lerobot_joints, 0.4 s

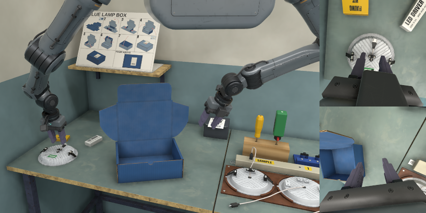R joints 7 52 -73 117 -8 -46 -92, 252 -127 181, 30 30 -90, 8 -95 -29, 50. L joints 14 40 -22 45 -46 -21 25, 418 503 72, 19 -9 -98, -39 -92 1, 38. Torso joints 717. Base. Camera -809 268 687, 92 -17 -36, -17 -98 1
{"right_j1.pos": 7.3, "right_j2.pos": 51.9, "right_j3.pos": -72.8, "right_j4.pos": 116.6, "right_j5.pos": -7.9, "right_j6.pos": -46.3, "right_j7.pos": -92.5, "right_grip.pos": 53, "left_j1.pos": 14.3, "left_j2.pos": 40.0, "left_j3.pos": -21.6, "left_j4.pos": 44.8, "left_j5.pos": -46.3, "left_j6.pos": -20.6, "left_j7.pos": 24.6, "left_grip.pos": 40, "t1.pos": 716.8, "forward.pos": 0.0, "left.pos": 0.0, "turn_left.pos": 0.0}

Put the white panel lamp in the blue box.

{"right_j1.pos": 7.3, "right_j2.pos": 51.9, "right_j3.pos": -72.8, "right_j4.pos": 116.6, "right_j5.pos": -8.0, "right_j6.pos": -46.2, "right_j7.pos": -92.4, "right_grip.pos": 53, "left_j1.pos": 14.6, "left_j2.pos": 39.5, "left_j3.pos": -22.1, "left_j4.pos": 43.8, "left_j5.pos": -45.2, "left_j6.pos": -20.5, "left_j7.pos": 23.9, "left_grip.pos": 40, "t1.pos": 716.8, "forward.pos": 0.0, "left.pos": -0.1, "turn_left.pos": 0.0}
